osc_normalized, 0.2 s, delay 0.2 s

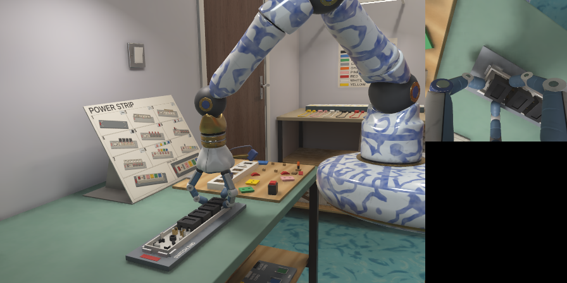R 425 244 28, 1 -10 -100, 1 100 -10, 47, tips 0 -28 132, 29 16 134, -30 16 135. Base. Camera 10 1022 348, 47 -86 -19, -88 -47 -4

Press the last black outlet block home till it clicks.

[0.003, 0.001, 0.036, 0.068, 0.009, 0.014, 0.33, 0.000, 0.000, 0.000, 0.000, 0.000, 0.000, 0.000, 0.000, 0.000, 0.000, 0.000, 0.000]
